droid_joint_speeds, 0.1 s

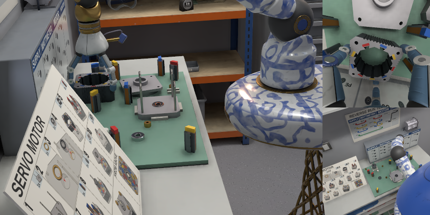R joints -16 49 -46 85 38 62 -115, 576 -123 59, 0 0 -100, 25 97 0, 119, tips 0 -68 147, 58 34 147, -59 33 147. Torso joints 537. Base. Camera 451 1180 583, -4 -90 -43, -100 7 -5

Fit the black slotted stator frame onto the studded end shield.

[-0.04, -0.10, -0.04, -0.02, -0.09, 0.09, 0.01, 0.27, 0.000, 0.000, 0.000, 0.000, 0.000, 0.000, 0.000, 0.000, 0.000, 0.001, 0.000, 0.000, 0.00]
